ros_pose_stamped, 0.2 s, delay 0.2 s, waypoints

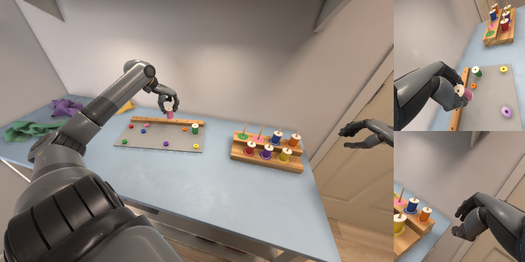R 758 -81 179, 23 44 -87, 72 53 46, 23, tips 17 27 123, 25 66 125, 6 66 125, -14 67 121. L 500 562 157, -1 0 -100, -96 29 1, 29, tips 17 -23 124, 25 -68 125, 6 -69 125, -13 -41 60. Base. Head 41 40. Camera 114 56 547, 58 50 -64, 66 -75 0
right_pose: {position: {x: 0.7581, y: -0.0812, z: 0.1795}, orientation: {x: 0.413, y: 0.873, z: 0.258, w: 0.011}}
right_gripper: {position: 0.0225}
right_thumb: {thumb_x: 0.0169, thumb_y: 0.0270, thumb_z: 0.1233}
right_index: {index_x: 0.0253, index_y: 0.0662, index_z: 0.1246}
right_middle: {middle_x: 0.0056, middle_y: 0.0658, middle_z: 0.1247}
right_ring: {ring_x: -0.0144, ring_y: 0.0670, ring_z: 0.1212}
left_pose: {position: {x: 0.4997, y: 0.5620, z: 0.1567}, orientation: {x: 0.596, y: -0.803, z: -0.004, w: 0.004}}
left_gripper: {position: 0.0286}
left_thumb: {thumb_x: 0.0170, thumb_y: -0.0230, thumb_z: 0.1238}
left_index: {index_x: 0.0254, index_y: -0.0677, index_z: 0.1246}
left_middle: {middle_x: 0.0056, middle_y: -0.0686, middle_z: 0.1248}
left_ring: {ring_x: -0.0133, ring_y: -0.0410, ring_z: 0.0596}
base: {forward: 0.0000, left: 0.0000, turn_left: 0.000}
head: {pan: 0.715, tilt: 0.697}

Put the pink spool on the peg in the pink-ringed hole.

right_pose: {position: {x: 0.7587, y: -0.0806, z: 0.1790}, orientation: {x: 0.412, y: 0.873, z: 0.259, w: 0.011}}
right_gripper: {position: 0.0220}
right_thumb: {thumb_x: 0.0171, thumb_y: 0.0278, thumb_z: 0.1234}
right_index: {index_x: 0.0253, index_y: 0.0659, index_z: 0.1247}
right_middle: {middle_x: 0.0056, middle_y: 0.0660, middle_z: 0.1247}
right_ring: {ring_x: -0.0149, ring_y: 0.0668, ring_z: 0.1212}
left_pose: {position: {x: 0.5426, y: 0.4668, z: 0.1767}, orientation: {x: 0.592, y: -0.806, z: 0.002, w: 0.004}}
left_gripper: {position: 0.0146}
left_thumb: {thumb_x: 0.0168, thumb_y: -0.0294, thumb_z: 0.1228}
left_index: {index_x: 0.0254, index_y: -0.0660, index_z: 0.1242}
left_middle: {middle_x: 0.0056, middle_y: -0.0656, middle_z: 0.1239}
left_ring: {ring_x: -0.0132, ring_y: -0.0405, ring_z: 0.0603}
base: {forward: 0.0000, left: 0.0000, turn_left: 0.001}
head: {pan: 0.714, tilt: 0.697}
